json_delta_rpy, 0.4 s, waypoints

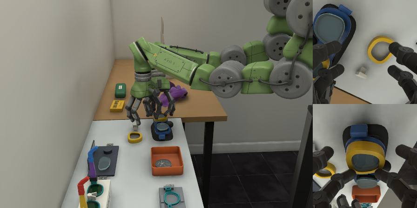R 514 -67 58, -11 42 -90, -96 -27 -1, 82, tips 18 -49 147, 18 49 147, -18 22 146, -18 -21 146. L 549 45 92, 0 0 -100, 68 73 0, 63, tips 18 39 147, 18 -39 147, -18 -38 146, -18 42 147. Base. Camera 308 971 568, 19 -89 -40, -98 -20 -2

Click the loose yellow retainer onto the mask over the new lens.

{"right": {"position": {"x": -2.5, "y": -0.4, "z": -8.1}, "rotation": {"roll": -0.7, "pitch": 0.4, "yaw": 0.1}, "thumb": {"thumb_x": 0.0, "thumb_y": -0.1, "thumb_z": 0.0}, "index": {"index_x": 0.0, "index_y": -0.1, "index_z": 0.0}, "middle": {"middle_x": 0.0, "middle_y": 1.0, "middle_z": 0.8}, "ring": {"ring_x": 0.0, "ring_y": 0.8, "ring_z": -0.3}}, "left": {"position": {"x": 37.5, "y": 11.3, "z": -33.6}, "rotation": {"roll": 0.0, "pitch": -0.4, "yaw": -27.9}, "thumb": {"thumb_x": 0.0, "thumb_y": 0.2, "thumb_z": 0.0}, "index": {"index_x": 0.0, "index_y": -0.2, "index_z": -0.8}, "middle": {"middle_x": 0.0, "middle_y": -0.1, "middle_z": -0.1}, "ring": {"ring_x": 0.0, "ring_y": 0.2, "ring_z": 0.5}}, "base": {"forward": 0.0, "left": 0.1, "turn_left": 0.0}}
